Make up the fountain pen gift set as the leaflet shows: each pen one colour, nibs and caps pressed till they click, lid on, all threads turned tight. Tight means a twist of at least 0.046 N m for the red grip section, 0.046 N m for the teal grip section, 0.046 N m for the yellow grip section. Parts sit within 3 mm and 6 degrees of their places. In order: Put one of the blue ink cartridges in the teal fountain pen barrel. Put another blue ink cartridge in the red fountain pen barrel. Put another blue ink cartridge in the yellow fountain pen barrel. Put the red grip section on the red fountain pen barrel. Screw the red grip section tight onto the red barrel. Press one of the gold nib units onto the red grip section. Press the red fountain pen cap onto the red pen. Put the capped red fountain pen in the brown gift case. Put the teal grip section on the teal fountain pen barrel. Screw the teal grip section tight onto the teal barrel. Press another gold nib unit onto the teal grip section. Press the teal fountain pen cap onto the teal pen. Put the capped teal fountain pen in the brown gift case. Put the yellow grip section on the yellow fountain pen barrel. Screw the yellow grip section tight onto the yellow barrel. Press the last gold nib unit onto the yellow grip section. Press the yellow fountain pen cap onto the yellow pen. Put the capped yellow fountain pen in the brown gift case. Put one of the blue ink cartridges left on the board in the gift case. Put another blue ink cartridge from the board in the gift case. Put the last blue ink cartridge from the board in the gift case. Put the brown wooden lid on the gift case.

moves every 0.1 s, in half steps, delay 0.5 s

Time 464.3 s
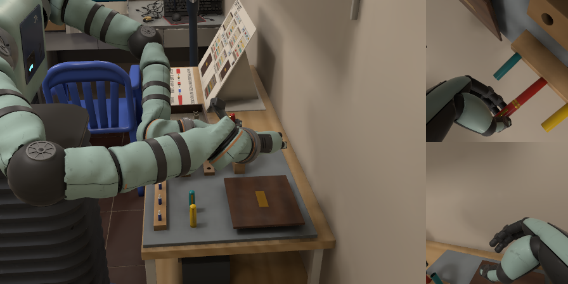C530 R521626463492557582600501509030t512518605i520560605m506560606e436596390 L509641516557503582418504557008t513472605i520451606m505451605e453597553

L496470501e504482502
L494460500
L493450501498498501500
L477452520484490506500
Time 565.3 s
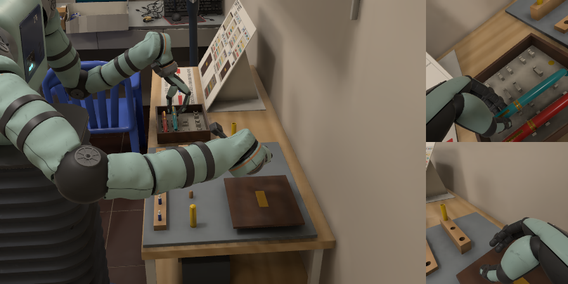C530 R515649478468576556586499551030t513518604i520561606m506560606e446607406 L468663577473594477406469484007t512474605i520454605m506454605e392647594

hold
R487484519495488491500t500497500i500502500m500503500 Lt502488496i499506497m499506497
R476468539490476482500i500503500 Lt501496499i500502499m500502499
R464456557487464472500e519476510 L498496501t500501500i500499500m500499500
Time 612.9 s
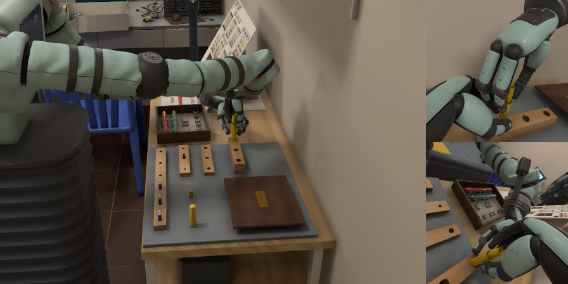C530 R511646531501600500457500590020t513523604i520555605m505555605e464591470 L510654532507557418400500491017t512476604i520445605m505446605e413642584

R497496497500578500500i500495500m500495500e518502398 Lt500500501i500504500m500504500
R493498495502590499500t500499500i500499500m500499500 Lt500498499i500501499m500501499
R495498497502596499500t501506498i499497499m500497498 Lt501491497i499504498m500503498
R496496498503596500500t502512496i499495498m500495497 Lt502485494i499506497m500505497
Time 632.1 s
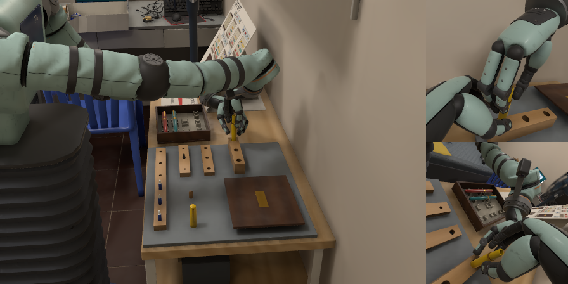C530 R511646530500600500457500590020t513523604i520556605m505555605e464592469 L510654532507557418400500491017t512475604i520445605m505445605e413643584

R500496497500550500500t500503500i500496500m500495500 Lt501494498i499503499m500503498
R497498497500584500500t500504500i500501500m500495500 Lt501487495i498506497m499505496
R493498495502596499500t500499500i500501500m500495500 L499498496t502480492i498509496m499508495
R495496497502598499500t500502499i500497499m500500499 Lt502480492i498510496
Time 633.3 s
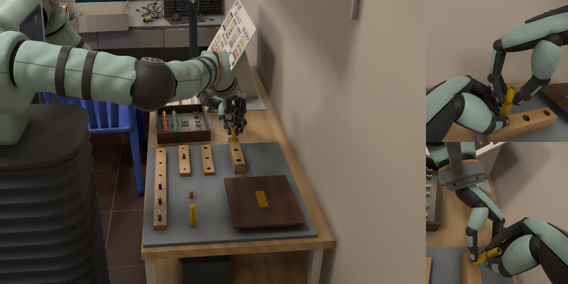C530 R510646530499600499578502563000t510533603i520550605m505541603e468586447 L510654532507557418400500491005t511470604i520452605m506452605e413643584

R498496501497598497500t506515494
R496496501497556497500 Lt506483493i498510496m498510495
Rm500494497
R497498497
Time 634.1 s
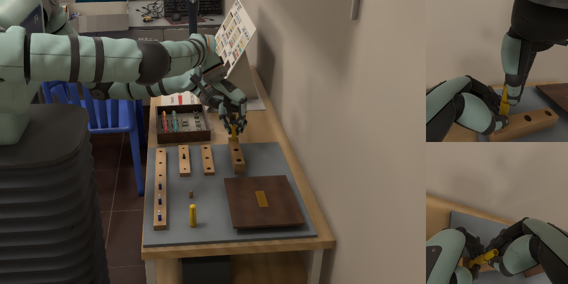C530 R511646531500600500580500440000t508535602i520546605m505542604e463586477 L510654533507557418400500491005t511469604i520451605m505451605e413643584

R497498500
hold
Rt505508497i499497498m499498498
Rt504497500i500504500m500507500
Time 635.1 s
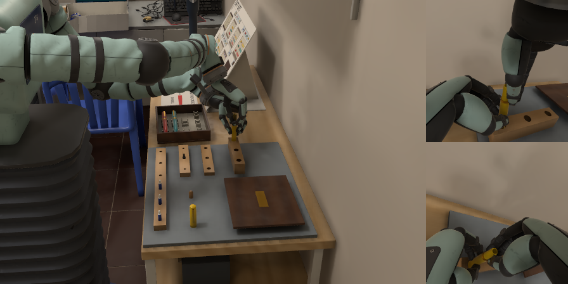C530 R511646530500600500580500440003t509533602i520549604m505547604e463586477 L510654533507558419400500491005t511469603i520451605m504451605e413643584

hold
Rt500502500
Rt500501500
R497496497
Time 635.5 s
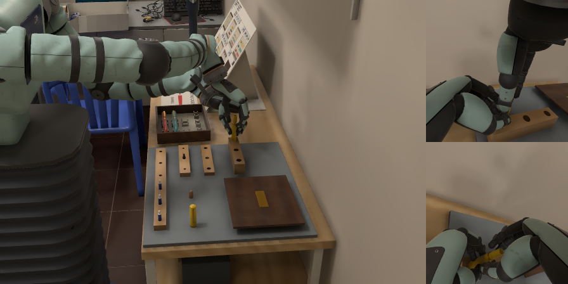C530 R511646531500600500580500440023t513520605i520556605m505555605e463586477 L510654532507557418400500491005t514470604i521451605m504453605e413643584

R499490498
R497482500
R496478498
R497472497
R499462498
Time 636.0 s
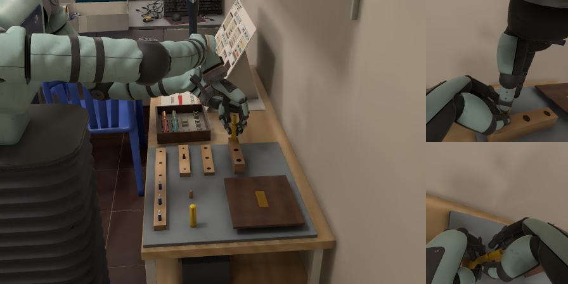C530 R511646531500600500580500440020t513523604i520556605m505555605e463586477 L510654532507557418400500491005t513470604i521451605m504453605e413643584

R497458497
R497472497
Lt502483494i496512495
hold
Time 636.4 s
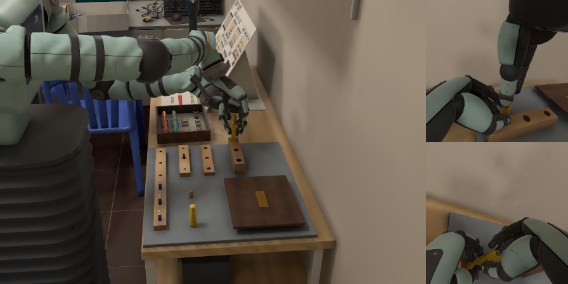C530 R511643531500600500580500440020t513523604i520556605m505555605e464584476 L510654532507557418400500491005t513470604i521451605m504453605e413643584

hold
hold
hold
hold
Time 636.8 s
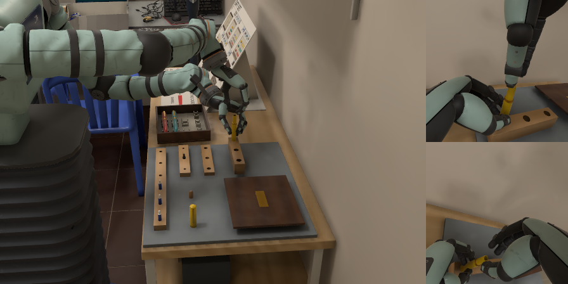C530 R511637531500600500580500440020t513523604i520556605m505555605e464581476 L510654532507557418400500491005t513470604i521451605m504453605e413643584

hold
R497500497500494500500t500502500m500499500 L496496498t501491497i499506498m500504498
R496500495502490499500t500506498i499498499m500497499 Lt500499500i500500501m500501500
R496498495502494499500t500502500i499500500m500499500 L499496498t500501500i500499500m500499500
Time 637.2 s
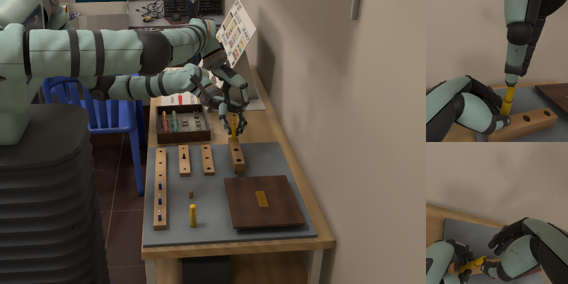C530 R511637531500600500580500440020t513523604i520556605m505555605e464581476 L510654532507557418400500491005t513470604i519451605m504453605e413643584

R496498498500490500500t500499500i500499500m500501500 L499496498t500502500i500499500m500498500
R497498500500456500500i500500501 Lt501502500i500498499m500497500
R499496498501420502500 Lt501503500i500497500m500497500
R498498494501406502500 Lt501503500i500496500m500497500
R498498494500402500500 Lt500503500i500498500m500497500
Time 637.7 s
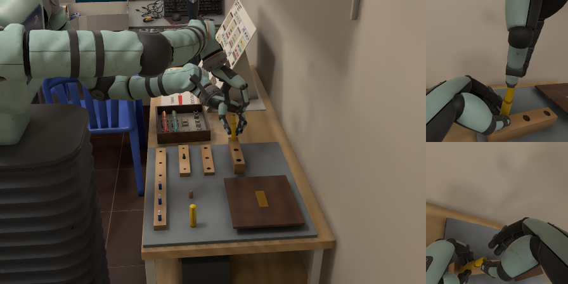C530 R511637531500600500583500444016t513526604i520555605m505554605e465581474 L510654532507557418400500491007t512471604i519450606m504452605e413643584

R497496497500400500500e506510424 Li500499500m501497500
R497496497501400502500
R497498497501400502500
R499498498501400502500 Li501500500
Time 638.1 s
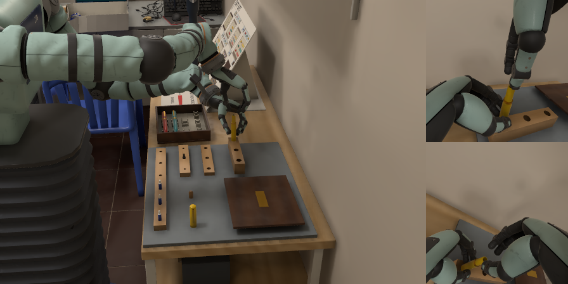C530 R510637531499600500598501482019t513524604i520555606m505555605e468584460 L510654532507557418400500491013t513474605i519447606m504449605e413643584

R500496497501402502500
R500496497503410500500
R500496500506444500500
R498496501503480500500 L497496500
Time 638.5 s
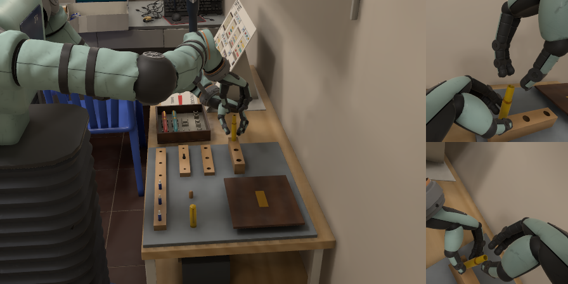C530 R510637530499600499583501555019t513524604i520555606m505555605e468586446 L510654532507557418400500491017t513476605i519446606m505446605e413643584

R497496500500496500500
hold
hold
R497500497
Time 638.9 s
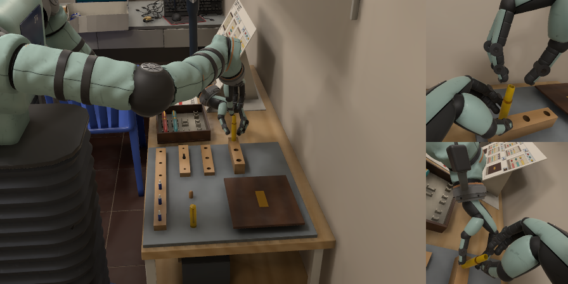C530 R511637530500600499530501596019t513524604i520555606m505555605e467590446 L510654532507557418400500491017t513476605i520446606m505446605e413643584

R497506497500502500500
R499512498
R499516498
R497518500
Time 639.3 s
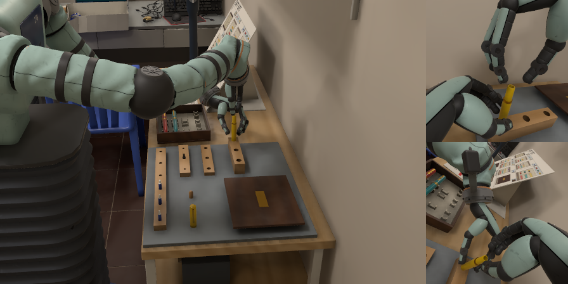C530 R510637530500600500525500597019t513524604i520555606m505555605e467590446 L510654532507557418400500491017t513476605i520446606m505446605e413643584

R497518500
R496510498
hold
hold
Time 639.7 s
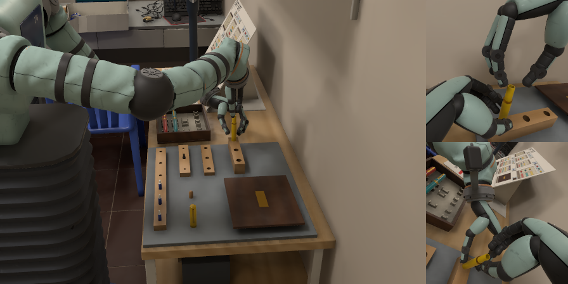C530 R511640530500600500526500597019t513524604i520555606m505555605e467592446 L510654532507557418400500491017t513476605i520446606m505446605e413643584

hold
hold
hold
R498496501
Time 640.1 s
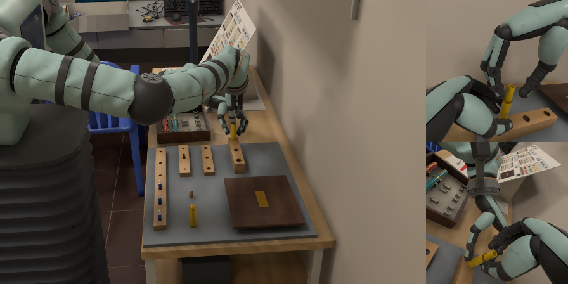C530 R510643530500600500526500597019t513524604i520555606m505555605e467593446 L510654532507557418400500491017t513476605i520446606m505446605e413643584

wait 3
R499506498
R499514498
R497512500
R497508500
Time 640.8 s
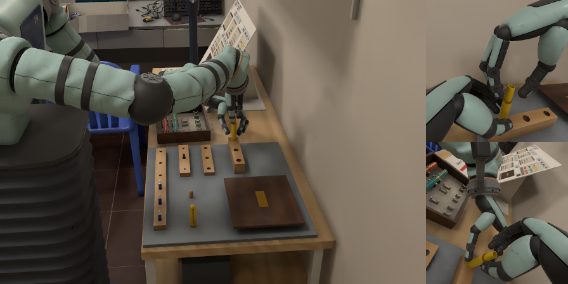C530 R511643530500600500526500597019t513524604i520555606m505555605e467593446 L510654532507557418400500491017t513476605i520446606m505446605e413643584

R497504500
hold
Li500499500
Rm500500501
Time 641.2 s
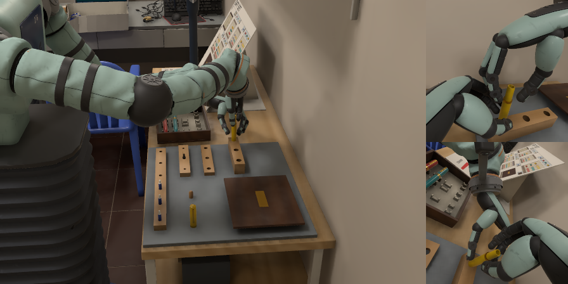C530 R511646530500600500526500597019t513524604i520555606m505555605e466595447 L510654532507557418400500491017t513476605i520446606m505446605e413643584

Rt500502501i500496500m500498501 Lt500497500i500501500m500502500
R497496497t500504500i500494499m500496500 Lt500495500m500504500
R497496497500502500500i500494500m500495500 L497496497t500495500
R497498497500506500500t500506500i500495500m500494500 Lt500495500m501504500
R499498498500508500500i500496500m500495500 Lt500495500m501505500
R497496500500512500500t500504500i500494500m500495500 Lt500498500i500501500m501500500
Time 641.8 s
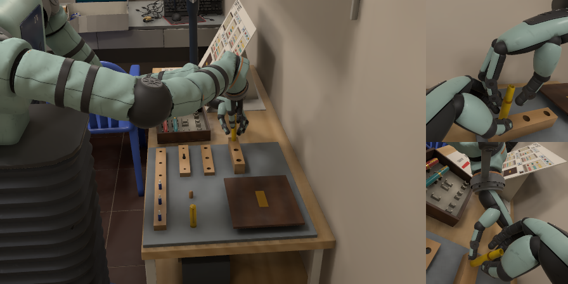C530 R511647531500600500526500597019t513524604i520555606m505555605e466595447 L510654532507557418400500491018t513476605i520445606m505446605e413643584

R497496500500516500500t500499500i500499500 Lt500495498i499504499m499502499
R497496500500530500500t500508497i499497498m500497498 Lt501490496i499506498m499505497
R499498498499548498500t501515495i499495497m500495497 Lt501486494i499507497m499507496
R497498500500560500500t502520493i498493497m500493496 Li499506498
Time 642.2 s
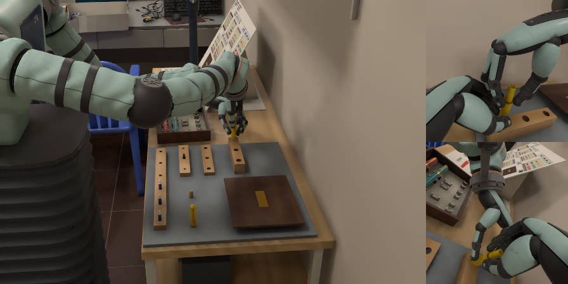C530 R511647530500600500529500596009t513528605i520549606m505549606e466595446 L510654532507557418400500491010t513471605i520447606m505449605e413643584

R497496500502568499500t502517494 Lt502490497m500506498
R497496500502572499500i498493497 Lt502491497i499505499
R497496500500568500500t503515494i499492497m499491495
R497496500500542500500t505515494
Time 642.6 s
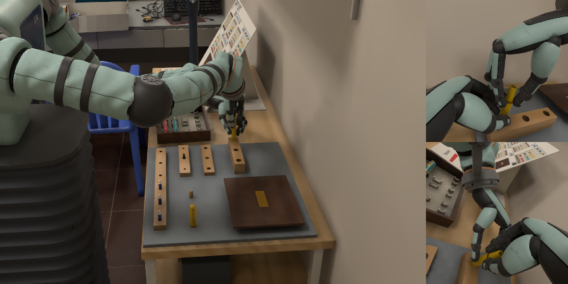C530 R511647530500600499547501588007t513528605i520547605m505547606e467593445 L510654532507557418400500491007t513469604i520449605m505450605e413643584

R497496500499514498500
Rt506512496i498494498m499492496
R496496498500500500500t506510497i498495498
hold
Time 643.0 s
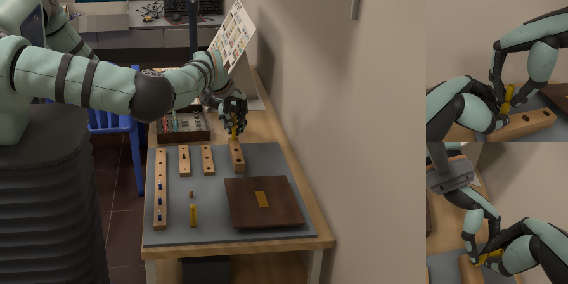C530 R511647530500600500585500553005t510531604i520547605m506549606e467592448 L510654532507557418400500491006t512468604i520449605m506450605e413643584

R499496498500502500500t504511496
R499498498500508500500t504512496
R497498500500516500500t504513495
R497496500500526500500
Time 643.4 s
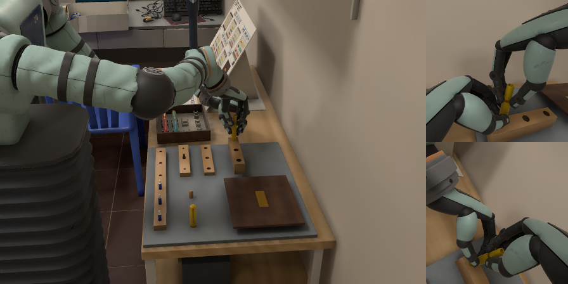C530 R511647530500600500590500543004t511531604i521546605m506549605e467592449 L510654532507557418400500491006t512468604i520449605m506450605e413643584

R497496500500534500500t504514495i498495498
R497496500500540500500i498494498m499491496e499496530 Lt503490497i499506498m499507496
R499496498500544500500t505515494m499490495
R499496498499544498500t506517493i498493497m499489494
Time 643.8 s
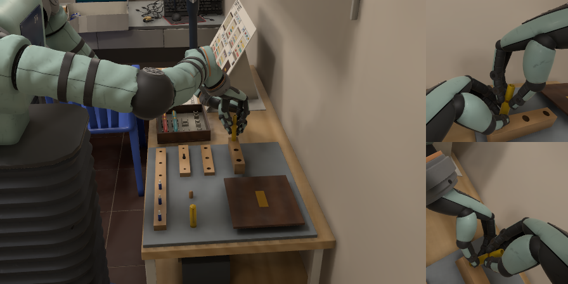C530 R511647530500600500592500539005t512530604i520546605m506548605e467592451 L510654532507557418400500491006t512469604i520449605m506450605e413643584

R499496498499542498500
R496496498500526500500 Lt504489496i499508497m500507497
R496496498 Lt505488495m500508496
Lt505486495i499509497m499509496
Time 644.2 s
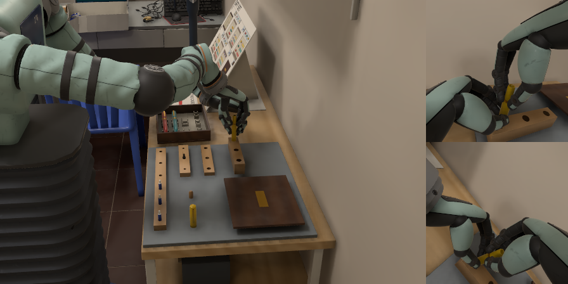C530 R510647531500600500599500512004t511531604i520546605m506549606e467592457 L510654532507557418400500491006t512468604i520449605m505450605e413643584

Lt505487495
Rt504513496i499495498m499491496 Lt504490497i499507498m499507497
Rt501504499i500498500m500497499 Lt501497499i499502499m500502499
R497494500t500499500i500501500m500501500 L499496496t500501500i500499500m501499500
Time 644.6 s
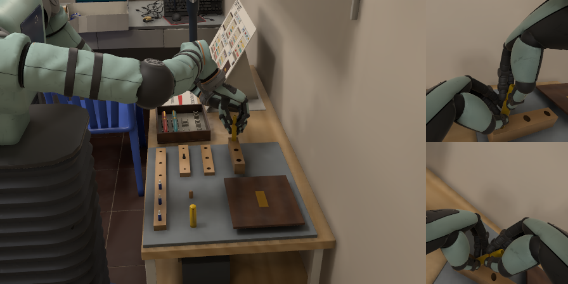C530 R510647531500600500599500488004t512531604i519546605m506549605e466592461 L510654532507557418400500491004t512467603i520449605m505451605e413643584

Rt500499500 L497496497t500501500i500498500m501498500
R497494497t501498500i500502500m500502500 Lt501502500i500498500m501497500
Rt501498500i500503500m500502500 L499496498t501502500i500498500m501496500
R499490498t501494500i500507500m500505499 L498494501t501507500i500495500m500494500
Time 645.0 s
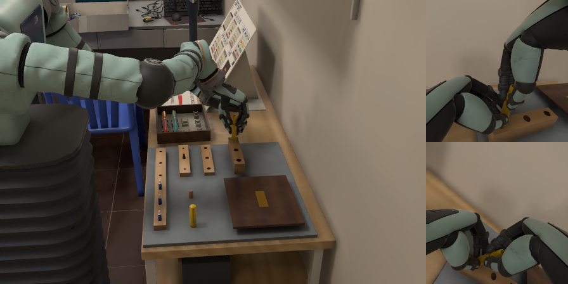C530 R510647531500600500599500488004t512530604i520546605m506549605e466592462 L510654532507557419400500491004t511467603i520449605m504451605e413643584

R499470498t500489500i500513500m500511499 L496486514t501513500i500492500m500491500
R499450493503498500500t500488500i500514500m500511499 L492474525503500500500t501511501i500494500
R501440467510490502500 L479460521513500500500
R505442438521482506500 L467450510524500500500
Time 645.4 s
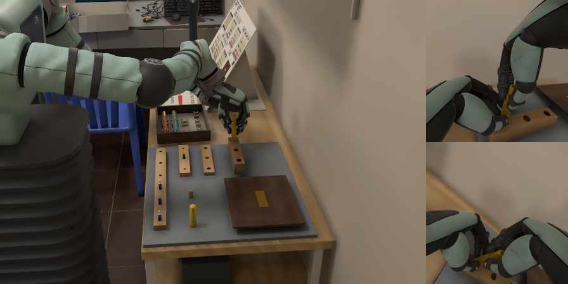C530 R510646531500600500599500488009t512528604i520548605m506552606e466592462 L510654532507557418400500491008t511469603i520447605m505449605e413643584

R508464411532472510500 L463450497528500502500
R510486394538468510500e477518344 L465454490528500502500
R509496400535470507500 L471464491524500500500
R509498418529474507500 L479472494517500501500
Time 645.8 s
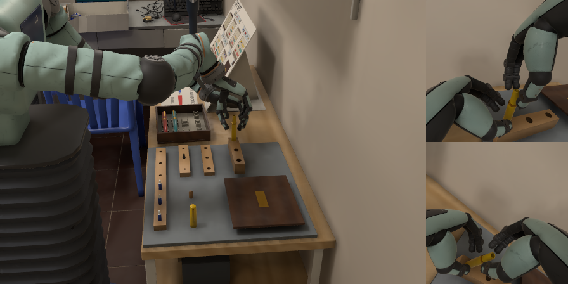C530 R511639530500600502600501490031t512518604i520561605m506562605e468588456 L509650536507559420400500491027t512480604i520440605m506440605e412642588

R508498438522480505500 L487484500508500501500
R505498456517486504500 Lm500500501
R502498477510492502500
hold
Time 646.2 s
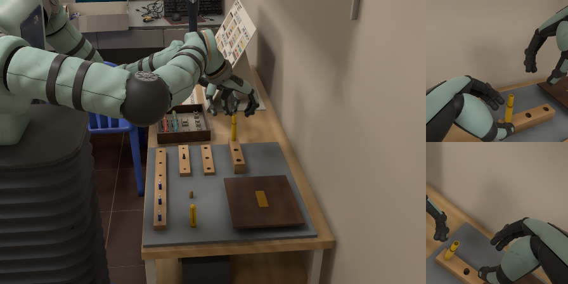C530 R512632511492597524599506512036t512515604i520564605m506564605e463590425 L502641537508574433400502490030t513482604i520440605m506439605e413640592

hold
hold
Lt500501500i500498500m500501499
Lt500507501i499491501m499508496
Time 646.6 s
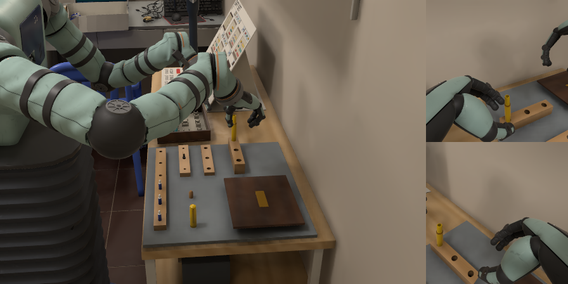C530 R513632499485591537596506526036t512515604i520564605m506564605e457592413 L500639537508578438401502490030t513482604i520440605m506439605e414640593

Lt500517501i496481501m499521480
Lt500524500i496477500m499521468
Lt500523498i495480498m502514467
Li495489497m502505478
Li497495498m500502487
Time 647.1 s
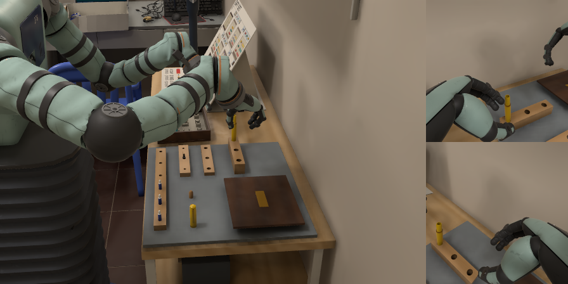C530 R514632499485591538596505527036t512515604i520564605m506564605e457592413 L500639537508578438400502490031t512483605i520437606m505441604e414639593

hold
hold
Lm500500499
hold
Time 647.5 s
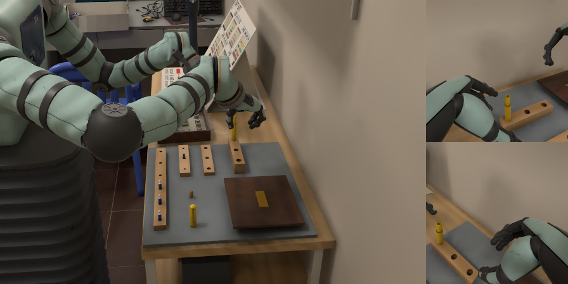C530 R514632499485591538596505527036t512515604i520564605m506564605e457592413 L500639537508578438400502490058t512508604i515413605m505462569e414639593

hold
R500504482507494502500 L482500479517500501500t500493502i499503501
R502512462514486504500 L464504457533500501500t500487501i499509501
R504518444521482506500 L447508438547498502500t500484501i499512501
R506520437524480506500 L435512424558498503500i500511500e524508427
R506518439522480505500 L431512420564498503500t500490500i500509500e531502416
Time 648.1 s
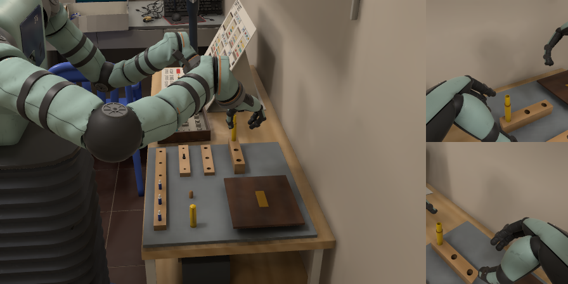C530 R514632499485591538596505527036t512515604i520564605m506564605e457592413 L500639537508578438400502490060t512511603i513413604m505464563e414639593

R505516448520482504500 L435518424561498503500t500488500i500510500e538488431
R503514461515486503500 L454532450543498500500t500487500i500510500e530486467
R501510473513490502500 L475548477523500502500t500489500i500510500e510494494
R501504489507494502500 L488548495t500492500i500506500e501498507
